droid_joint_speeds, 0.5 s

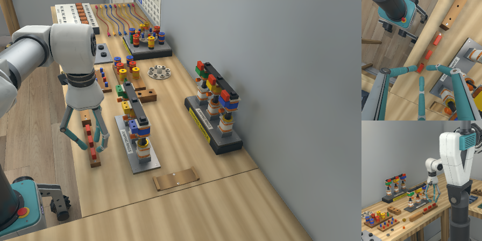R joints 39 65 -78 131 51 -78 74, 362 -259 61, 0 0 -100, 100 -10 0, 30, tips 0 -22 199, 18 10 199, -18 10 199. Torso joints 498. Base. Camera 285 -829 630, 39 65 -65, 89 -45 8

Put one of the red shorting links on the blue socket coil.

[-0.05, -0.04, -0.02, -0.08, -0.06, 0.05, -0.02, 0.83, 0.000, 0.000, 0.000, 0.000, 0.000, 0.000, 0.000, 0.000, 0.000, 0.000, 0.000, 0.000, 0.000]
